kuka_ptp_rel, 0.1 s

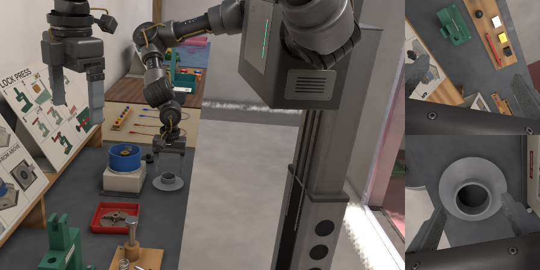R joints 72 22 -127 112 -54 -31 -86, 338 -186 63, -1 0 -100, 99 -15 -1, 74. L joints 134 34 -137 100 -66 32 -173, 532 341 468, 0 0 -100, -64 77 0, 110. Torso joints 891. Base. Camera 410 965 685, -14 -91 -39, -99 13 7

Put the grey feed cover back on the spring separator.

; hold
